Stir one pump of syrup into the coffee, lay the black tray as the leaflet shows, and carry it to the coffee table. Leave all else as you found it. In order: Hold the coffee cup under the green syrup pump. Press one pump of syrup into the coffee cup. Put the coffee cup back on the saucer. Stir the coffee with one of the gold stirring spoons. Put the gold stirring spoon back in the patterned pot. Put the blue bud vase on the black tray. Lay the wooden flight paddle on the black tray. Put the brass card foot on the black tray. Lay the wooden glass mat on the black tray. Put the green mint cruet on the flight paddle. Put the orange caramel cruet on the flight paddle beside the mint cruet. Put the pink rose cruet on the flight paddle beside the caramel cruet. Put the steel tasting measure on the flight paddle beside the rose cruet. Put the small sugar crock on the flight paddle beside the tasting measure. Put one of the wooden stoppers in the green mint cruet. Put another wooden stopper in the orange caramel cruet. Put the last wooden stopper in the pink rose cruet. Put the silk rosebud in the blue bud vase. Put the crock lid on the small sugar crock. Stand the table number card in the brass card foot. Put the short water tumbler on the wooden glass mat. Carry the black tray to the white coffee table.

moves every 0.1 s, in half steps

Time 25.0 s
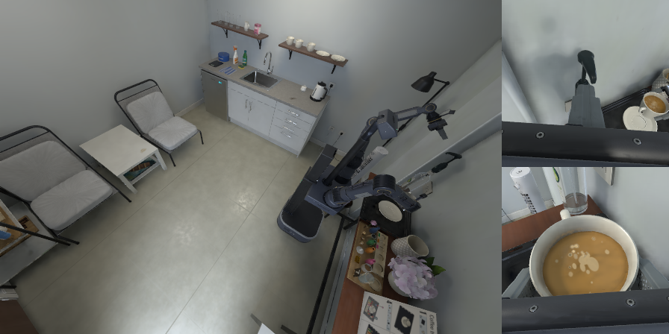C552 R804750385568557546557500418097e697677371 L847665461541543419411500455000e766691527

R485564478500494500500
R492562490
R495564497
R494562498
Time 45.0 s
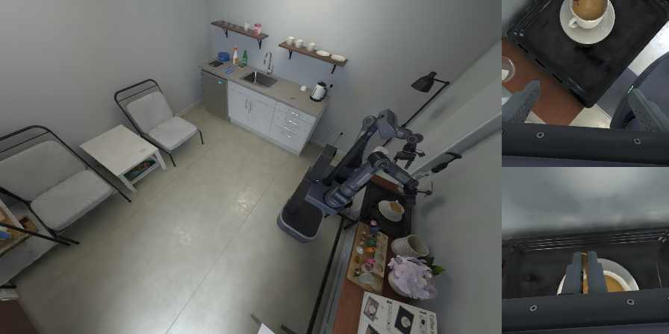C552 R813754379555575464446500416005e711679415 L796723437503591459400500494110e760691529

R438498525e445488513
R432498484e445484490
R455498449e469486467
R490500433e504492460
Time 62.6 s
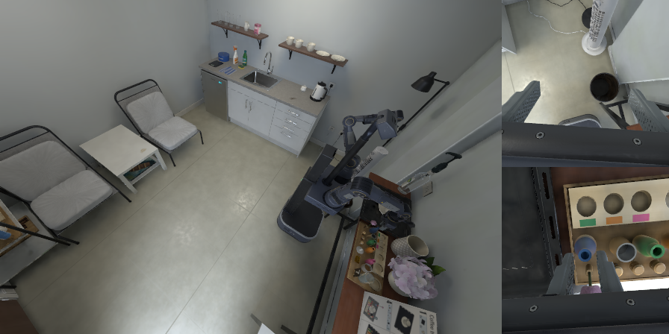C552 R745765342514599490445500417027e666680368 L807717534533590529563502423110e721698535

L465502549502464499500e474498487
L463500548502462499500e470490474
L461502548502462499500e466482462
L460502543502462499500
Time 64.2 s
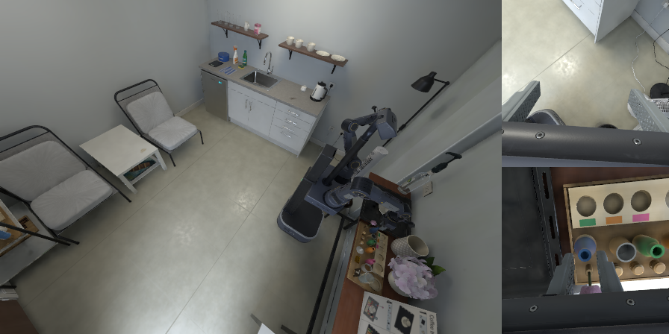C552 R744765342514599490445500417027e666680368 L769719561484584552597503524110e706687508

L445502506505462503500e506480454
L444502502505462503500e503486464
L444502500505464503500e509484457
L445502498505464503500e514482454
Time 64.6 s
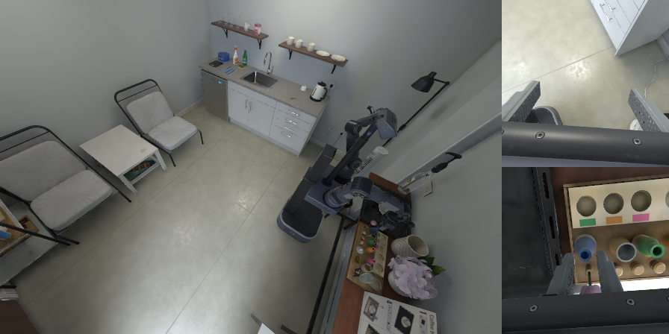C552 R744765342514599490445500417027e666680368 L757720562468581549586504551110e707683498

L444502494507464504500
L442502493507462506500e514488462
L439502495505462505500e524484457
L442502493505462505500
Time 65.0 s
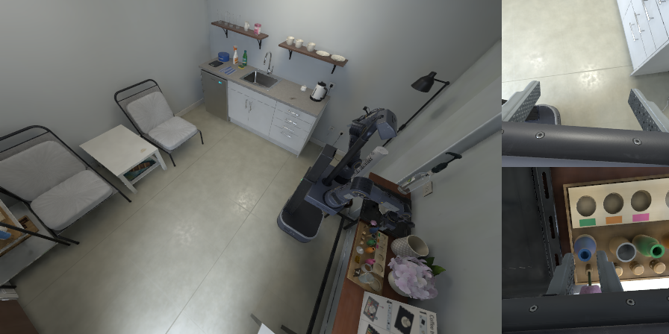C552 R744765342514599490445500417027e666680368 L744720560452578541569504573110e710680489

L444502492507462504500
L444502492507464504500e522490473
L442502491505462505500e533486467
L443502489505462505500e533488476
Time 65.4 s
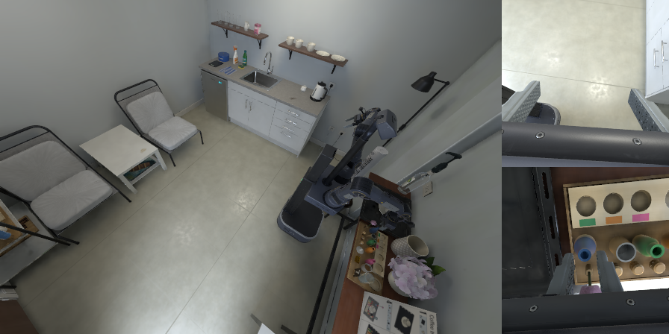C552 R744765342514599490445500417027e666680368 L732721558440574529545502589110e715678483

L449502491505466503500
L454500492505470503500
L474500497503482503500
L492500500
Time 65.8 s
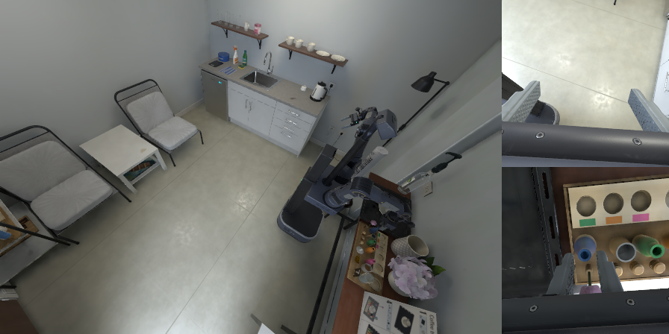C552 R744765342514599490445500417027e666681368 L724721557434572520529500596110e719676481

hold
hold
hold
hold
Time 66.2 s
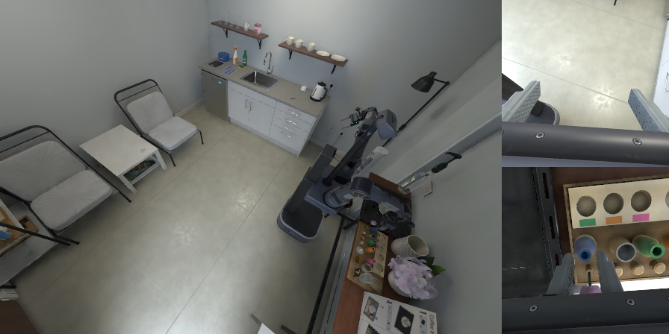C552 R745765342514599490445500417027e666681368 L724721557434572520529500596110e719676481

R501500502 L502502501
L504502501
hold
hold
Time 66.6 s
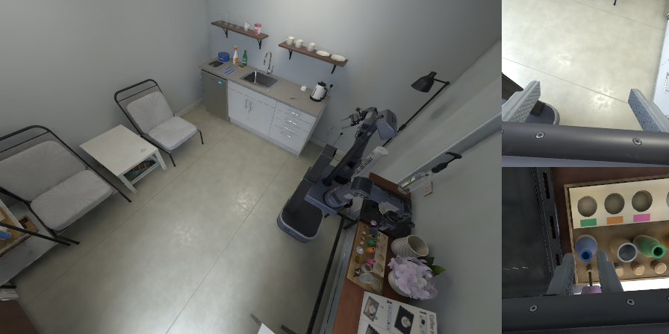C552 R745765342514599490445500416027e666680368 L725722557434572520529500596110e719676481

R500500500
R500502500
R502512499
R502522499
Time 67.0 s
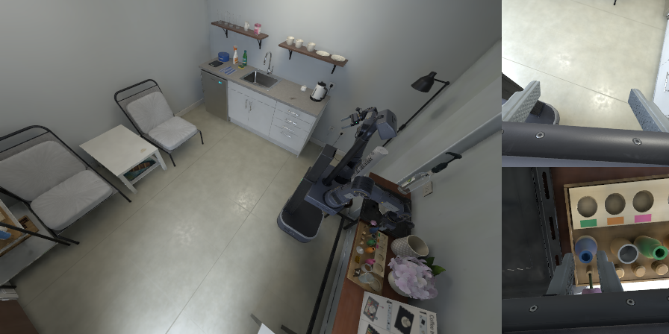C552 R745766342514599490445500416027e667680369 L725722557434572520529500596110e719676481

R501528498501500498500
R501528498
R500526500
R500524500
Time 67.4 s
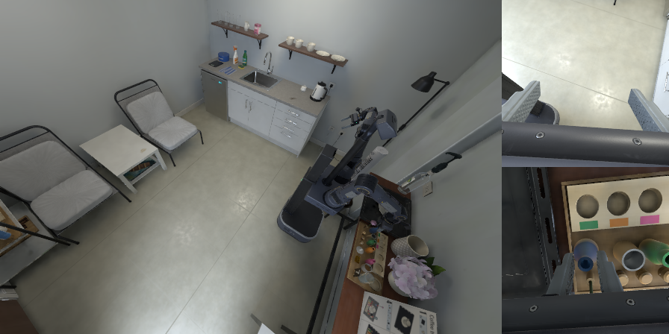C552 R745772342515598491445500416027e672678371 L725722557434572520529500596110e719676481

R500514500
hold
hold
R498498499500500500473
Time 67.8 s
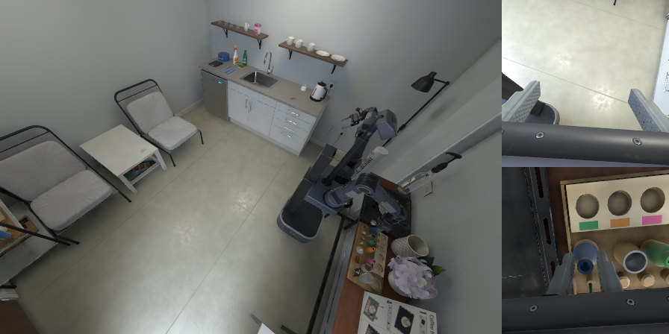C552 R745774341515598491445500417027e673678372 L725722557434572520529500596110e719676481

hold
R500500500
hold
hold
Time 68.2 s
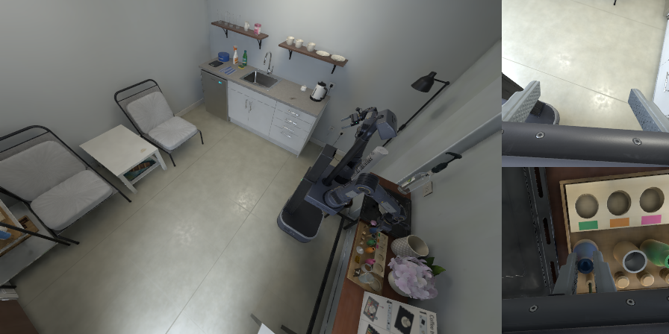C552 R745774341515598490445500417018e673678372 L725722557434572520529500596110e719676481

hold
R500496500 L502500501500502500500
R501478502 L514502502497512497500
R507456506 L529504501491524494500
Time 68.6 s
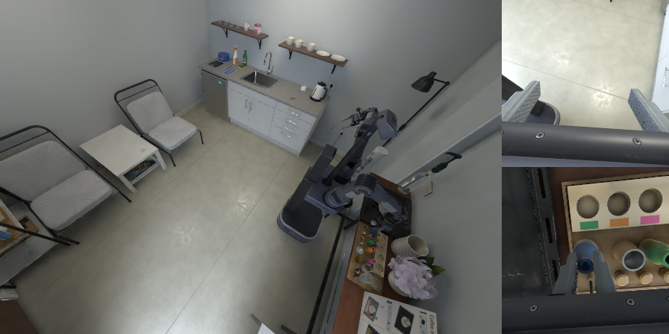C552 R745771342515598491445500417018e671678371 L727722557436573523535501594110e719676481

R530442520500498500500 L537506501490532491500
R556436537500496500500 L543506501490536491500
R574436548500496500500 L545508501490536491500
R580438552500496500500e563478545 L547508502490536491500
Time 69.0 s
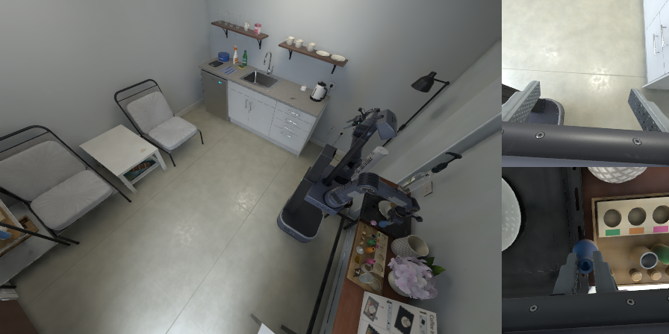C552 R758757350515598491447500415018e675677373 L736723557448579532558505581110e713678482

R579444554500496500500 L546508499488534491500
R581450554500494500500 L544508499488534491500
R587458556500494500500 L544506499490536489500
R587470556501494498500 L544506497490536489500
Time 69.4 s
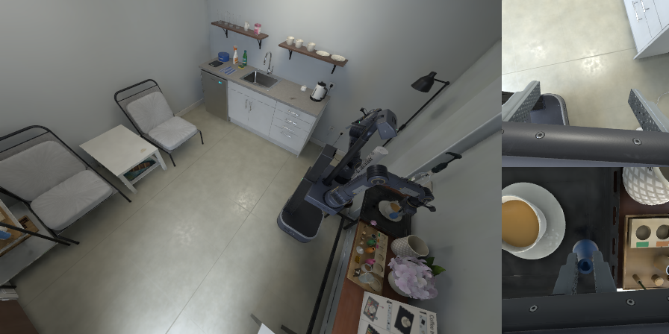C552 R776747361515599491450500413018e691674384 L746725557463585537578506563110e708680485

R590478560501494498500 L545506495490536491500e477514525
R592488561501494498500 L545508493487536493500
R592496561500494500500 L546508491487536493500
R592502559500494500500 L546506489489534493500
